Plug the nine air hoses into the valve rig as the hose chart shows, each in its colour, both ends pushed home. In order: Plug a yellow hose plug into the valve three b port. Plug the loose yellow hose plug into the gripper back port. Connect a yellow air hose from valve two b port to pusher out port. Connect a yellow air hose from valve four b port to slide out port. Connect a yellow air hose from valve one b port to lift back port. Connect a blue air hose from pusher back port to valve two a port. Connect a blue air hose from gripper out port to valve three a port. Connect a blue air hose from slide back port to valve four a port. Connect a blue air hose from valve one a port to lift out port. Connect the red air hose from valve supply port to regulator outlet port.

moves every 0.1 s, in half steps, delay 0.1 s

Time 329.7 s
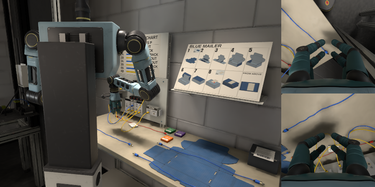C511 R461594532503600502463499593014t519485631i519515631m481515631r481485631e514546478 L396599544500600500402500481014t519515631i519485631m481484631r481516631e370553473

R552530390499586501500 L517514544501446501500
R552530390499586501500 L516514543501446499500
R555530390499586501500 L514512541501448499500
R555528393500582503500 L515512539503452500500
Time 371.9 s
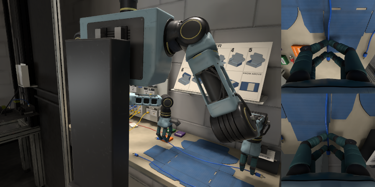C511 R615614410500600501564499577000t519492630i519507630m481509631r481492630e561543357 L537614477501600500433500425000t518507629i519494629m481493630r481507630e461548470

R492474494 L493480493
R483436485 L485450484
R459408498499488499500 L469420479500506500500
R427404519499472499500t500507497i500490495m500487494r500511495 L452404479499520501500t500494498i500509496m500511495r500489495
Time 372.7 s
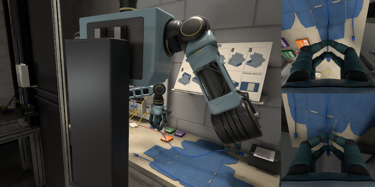C511 R596595418503600501540498592000t519492630i519506630m481508630r481492630e558539350 L524595474501600500417501444000t518506630i519495629m481493630r481506630e449549475

R372478597504430499500t500514493i500480488m500478487r500521488e516520540 L409476526499572501500t500497501m500498501
R373478596506432500500e516526554 L407478524499572501500t500495500i500505500
R374476594506430500500i500480489e517528567 L406478526498572504500t500494499i500506499
R376478596507430502500m500478488 L406478529500572503500t500495498i500508497m500506498r500494498
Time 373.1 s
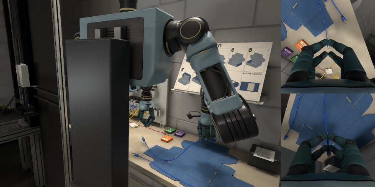C511 R574591435503600505499495600000t519492630i519506629m481508630r481493630e561542356 L508591479501600500401501484000t518506632i519493632m481492631r481508631e434545484

R377478597507430502500 L406476532500572503500t500491495i500515493m500513495r500487495
R377478597507430502500 L406476534499572501500t500488493i500520489m500517492r500483492
R382478596507432502500 L407476533499572501500t500486492i500522487m500519490r500481490
R386476595507432502500 L411478532500570503500t500485491i500524485m500521488r500479488
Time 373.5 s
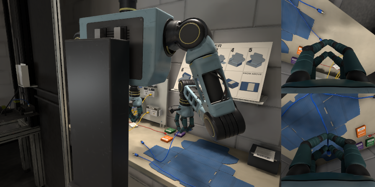C511 R552587453501600509458492591000t519493630i519505629m481508630r481493630e563548372 L492587484501600500404501528000t518505631i519494632m481494630r481505630e417535492

R393478588507438504500 L420480529500562503500t500484491i500525484m500522487r500478487
R407480577506444503500 L431482527500554503500
R433486555504460504500 L453486517499538501500
R464492529503478503500 L474492508
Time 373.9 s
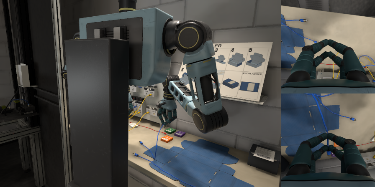C511 R535584468496599511429490570000t519493630i519505629m481508630r481493630e560550390 L478583490500600500421500561000t518505631i519495632m481495630r481505630e403522495

hold
Rt500511495i500485492m500481490r500518491 L500498497501502501500
Rt500506498i500492496m500488495r500511495
Rt500505498i500494497m500490496r500509496
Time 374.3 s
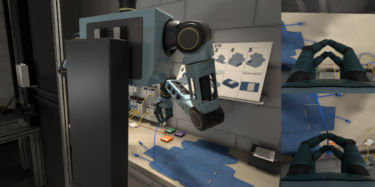C511 R532583470495599511425489565000t519492630i519505629m481508630r481492630e559550395 L476583491500600500424500566000t518505631i519495632m481495630r481505630e400518496

hold
Ri500493497
L500500497
R504500499 L503500497
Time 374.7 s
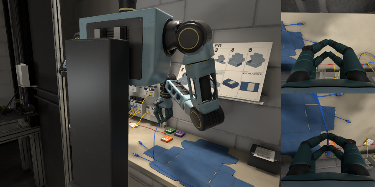C511 R532583471494599511425488565000t519492630i519505629m481508631r481492630e559550395 L476583491500600500424500566000t518505631i519495632m481495630r481505630e401519496

hold
L503500497
hold
R500500497
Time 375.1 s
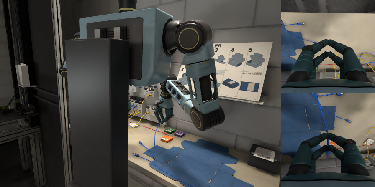C511 R532584471494599511425488565000t519492630i519505629m481508631r481492630e559550395 L476583491500600500424500566000t518505631i519495632m481495630r481505630e401519496

hold
hold
hold
hold
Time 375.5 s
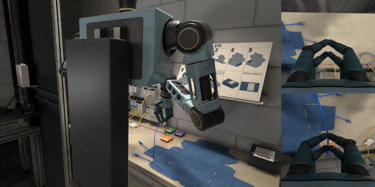C511 R532584471494599511425488565000t519492630i519505629m481508631r481492630e559550395 L476583491500600500424500566000t518505631i519495632m481495630r481505630e401519496

hold
hold
hold
hold
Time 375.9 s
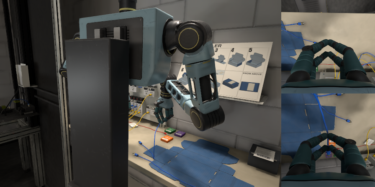C511 R532584471494599511425488565000t519492630i519505629m481508631r481492630e559550395 L477583491500600500424500566000t518505631i519495632m481495630r481505630e401519496

hold
hold
hold
hold
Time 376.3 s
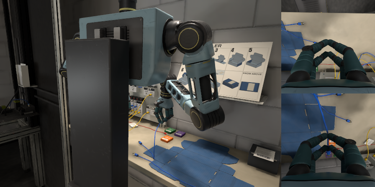C511 R532584471494599511425488565000t519492630i519505629m481508631r481492630e559550395 L476583491500600500424500566000t518505631i519495632m481495630r481505630e401519496

hold
hold
R513500485500496500500 L521514491500476500500i500524485r500479487
R525500474500492500500 L541528483500452500500t500491494i500516490m500513492r500487492
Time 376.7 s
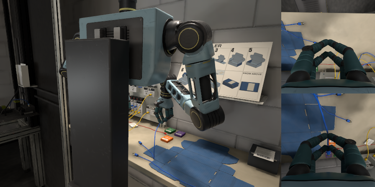C511 R532584471494599511425488565000t519492630i519505629m481508631r481492630e559550395 L477583491500600500424500565000t518505631i519495632m481495630r481505630e401519496

R536498463500490500500e522496460 L564542475500430500500t500503498i500500497m500500498r500501498
R542498457500490500500 L576548472500418500500t500510500i500491499m500491500r500510500
R544498453500490500500 L581552472500412500500t500509501i500490500m500490501r500510501
R544500453500488500500t500507497i500491495m500487494r500512494 L580554474501410499500
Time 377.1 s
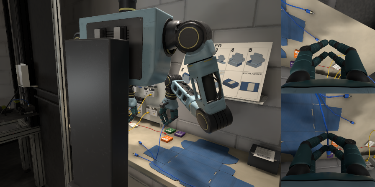C511 R538583465493599511421488560000t519492630i519505629m481508631r481492630e563550389 L488591487499600499404500527004t518511630i519491630m481490630r481510630e410530493

R541500456500488500500t500505498i500493497m500490496r500509496 L580552477501410499500m500496501
R539500460500490500500 L577550479501412499500
R535500464500490500500 L570546483501420499500
R529500470500492500500 L557540487501434499500
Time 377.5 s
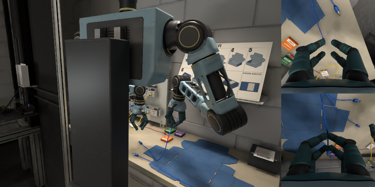C511 R546584457493599511417488555000t519492630i519505629m481508631r481492630e569547380 L502600483499600499404499473014t518515631i519485631m481485631r481515631e424542485

R519500479 L536524491501458499500
hold
hold
R497498500499500499500 L497500500
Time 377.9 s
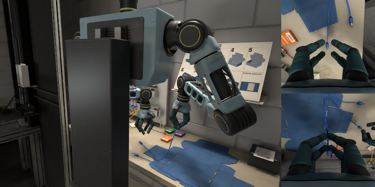C511 R549584454492599511416488552000t519492630i519505629m481508631r481492630e572544376 L508604482499600499413499451014t518515631i519485631m481485631r481515631e432547480

L497500500501500499500
hold
hold
L501538499501504499500
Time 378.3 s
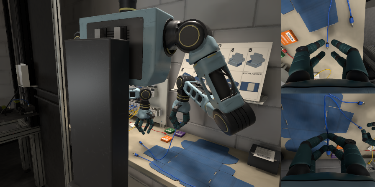C511 R549584454493599510416488552000t519492630i519505629m481508631r481492630e572545376 L508605482500600499413500450014t518515631i519485631m481485631r481515631e432547480

L501576499501508499500
L501598499501508499500
L499596499501508499500
L499578499
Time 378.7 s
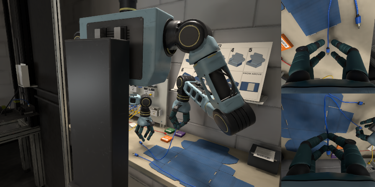C511 R549584454493599510416488552000t519492630i519505629m481508631r481492630e572545376 L509617482500600500411500454014t518515631i519485631m481485631r481516631e433548478

L499558499
L499532499
L497514497
hold
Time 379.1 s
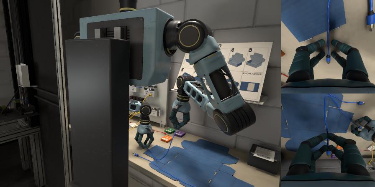C511 R549583454493599510416488552000t519492630i519505629m481508631r481492630e572545376 L509627482500600500411500455014t518515631i519485631m481485631r481516631e436549476

Lt500501500
L499504499
Lt500498500i500503500m500504500r500496500
L497506497t500495498i500508497m500509497r500492497
L499508496500498500500t500489496i500516493m500517493r500483493
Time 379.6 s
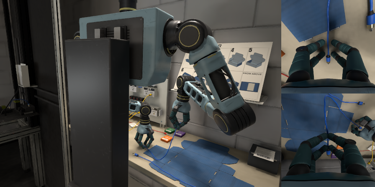C511 R549584454493599510416488552000t519492630i519505629m481508631r481492630e572545376 L509627482501600500411501455012t518514631i519486631m481485631r481515631e436549476

Lt500485493i500522489m500523488r500478489
Lt500488495i500517492m500518491
Lt500490496i500515493m500516492r500485493
hold
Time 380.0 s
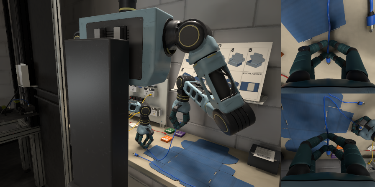C511 R549584454493599510416489552000t519492630i519505629m481508631r481492630e572545376 L508627482500600500411500455001t518510628i519493628m481492628r481508628e436549476

hold
Lt500489496i500516492m500517492r500484492
Lm500517491
Lr500483491
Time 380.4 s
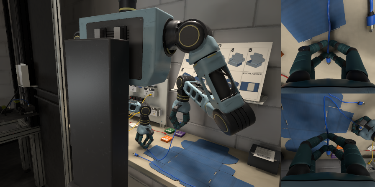C511 R549584454493599510416488552000t519492630i519505629m481508631r481492630e572545376 L508627482500600500411500455001t518510629i519493628m481492629r481508628e436549476

Lt500488495
hold
L499502499i500517491
L499500499
L499498499m500518491
L499496499
hold
R496500501 L499484499t500493497i500511495m500511494r500489495
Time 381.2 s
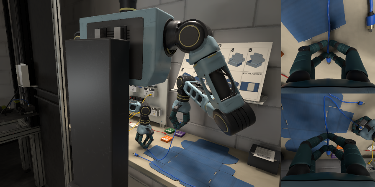C511 R549584454493599510416488552000t519492630i519505629m481508631r481492630e572545376 L508627482500600500411500454001t518509629i519492628m481492629r481508629e435549476

R490500510500502500500 L500464497t500497499i500505498m500505497r500495498
R487498518500504500500 L500438497m500505498
R485498525 L499414499t500495498i500506497m500507497r500493497
R484498529501504499500 L496390498500504500500t500494498i500509496m500510496r500491496
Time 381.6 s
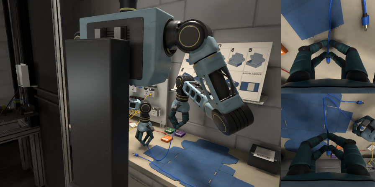C511 R548584456493599510416488553000t519492630i519505629m481508631r481492630e571545378 L509621482501600500411501454001t518510629i519492629m481492629r481508629e434548477

R481500529501506499500 L489370500499512501500t500492497i500511495m500512494r500488495
R481500529 L472368502499528501500t500491496i500514493m500514493r500486493
R482500528500506500500 L449382507500550503500t500489495i500516492m500516492r500484492
R484498526501506501500 L433406511500568503500t500488494i500518490m500519490r500482490
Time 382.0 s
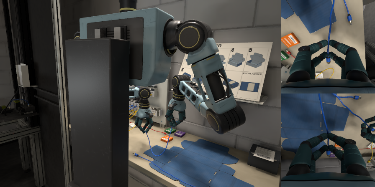C511 R545584461493599510418489556000t519492630i519505629m481508631r481492630e569547384 L507600482501600500408501461001t518509629i519492629m481492629r481508629e429546481

R482498525501506501500 L426432515500576503500
R485498522 L427450517500574503500i500518491
R487498521501504499500 L435462515500566503500
R490500515 L452474510500548503500
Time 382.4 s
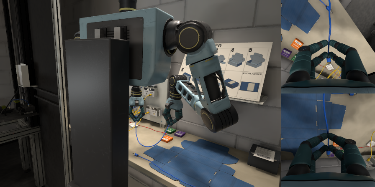C511 R543584466493599511420488558000t519492630i519506629m481508631r481492630e566548389 L495586484501600501400501502000t518509629i519492629m481493629r481508629e418538489

R494500508 L474486505
Rr500510496 L492494500499510501500
L499498499t500492497i500511495m500511495r500488495
Lt500496499i500505498m500506498r500494498
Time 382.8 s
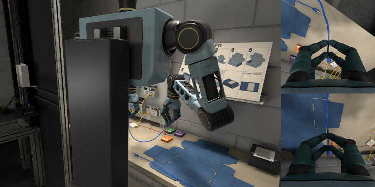C511 R541584468494599511420489559000t519492630i519505629m481508631r481492630e565549391 L489583486501600500403501523000t518509629i519493629m481493629r481508629e412533492

Rt500506498
Lt500495498i500506498
Lm500507497r500493497
Rm500489495
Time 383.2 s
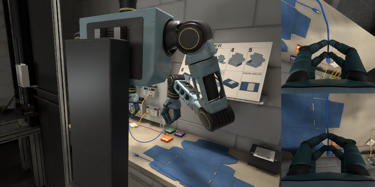C511 R541584468494599511420488559000t519492630i519506630m481508631r481492631e565549391 L489583486500600500403501524001t518509630i519492629m481492630r481508629e412532492

Ri500492496 Le502508493
Le502530465
L500498497e506550436
Lt500494498i500508497m500508496r500492497e511560415
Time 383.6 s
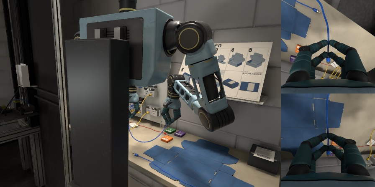C511 R541584468494599511420488559000t519492630i519506630m481508631r481492631e565549391 L489583486501600500403501524001t518509630i519492629m481492630r481508629e413534490

Lt500492497i500510496m500511495r500489495e518560406
L500500497t500491496i500513494m500513494r500487494e525556399
Lt500489495i500515492m500515492r500485492e529546406
Lt500488494i500517491m500518491r500482491
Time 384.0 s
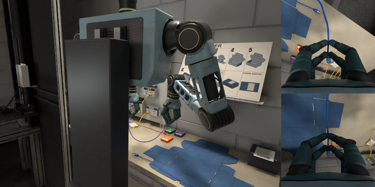C511 R541584468494599511420488559000t519492630i519506630m481508631r481492631e565549391 L489583486501600499403501524001t519509630i519492629m481492630r481508629e415544475

Lt500486493i500519489m500520489r500480489
L499500499i500519490
Lt500491496i500512494m500513493r500487494
Lt500495498i500507497m500507497r500493497
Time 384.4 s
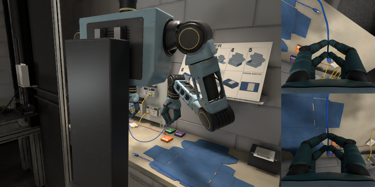C511 R542584468494599511420488559000t519492630i519506630m481508631r481492631e565549391 L489583486500600500403500523000t519509630i519493629m481493630r481508629e417548467

hold
hold
hold
B500501500
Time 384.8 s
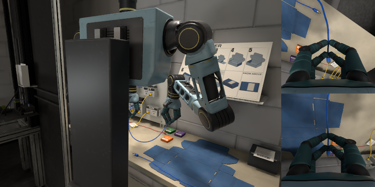C511 R541584468494599511420488559000t519492630i519506630m481508631r481492631e565549391 L489583486500600500403500523001t519509630i519492629m481492630r481508630e417548467

B500503500
B501505500
B501506500
B501507500
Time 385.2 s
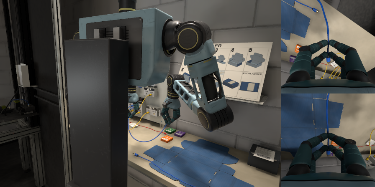C511 R541584469494599511420488559000t519492630i519506630m481508631r481492631e565549392 L488583487500600500403500523001t519509630i519492629m481492630r481508630e417548468

B501508500
B501509500
B501510500
B502510500
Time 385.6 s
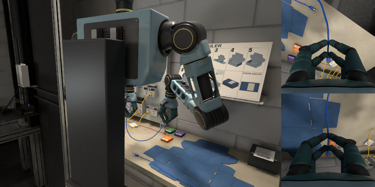C511 R538584471494599511420488559000t519492630i519506630m481508631r481492631e562549394 L485583489500600500403500523001t519509630i519492629m481492630r481508630e414548470

B502510500
B501510501
B501510501
B502509500
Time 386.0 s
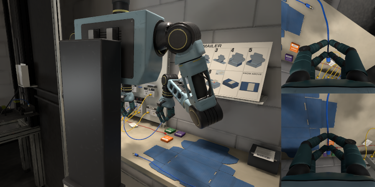C511 R534584475494599511420488559000t519492630i519506630m481508631r481492631e559549397 L482583492500600500403500523001t519509630i519492629m481492630r481508630e411548473

B502509500
B501508500
B500506500
B500505500
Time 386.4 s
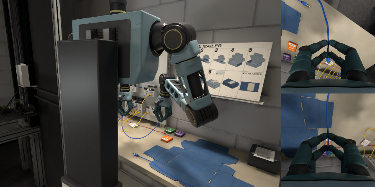C511 R531584477494599511420488559000t519492630i519506630m481508631r481492631e556549400 L479583495500600500403500523001t519509630i519492629m481492630r481508630e408548475

B501504500
hold
hold
B500501500
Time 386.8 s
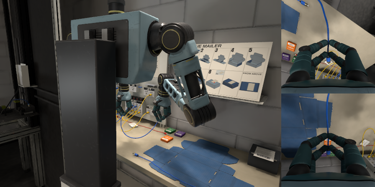C511 R530584478494599511420488559000t519492630i519506630m481508631r481492631e554549401 L478583496500600500403500523001t519509630i519492629m481492630r481508630e406548477

B500503500
B500505500
B501506500
B501507500
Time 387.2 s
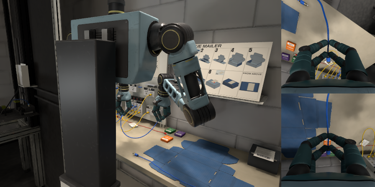C511 R529584478494599511420488559000t519492630i519506630m481508631r481492631e554549401 L477583496500600500403500523001t519509630i519492629m481492630r481508630e405548477

B501508500
B501509500
B502510501
B502510501
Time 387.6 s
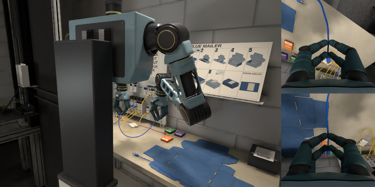C511 R527584481494599511420488559000t519492630i519506630m481508631r481492631e551549403 L474583499500600500403500523001t519509630i519492629m481492630r481508630e403548479

B501510500
B501510500
B501510500
B502509500
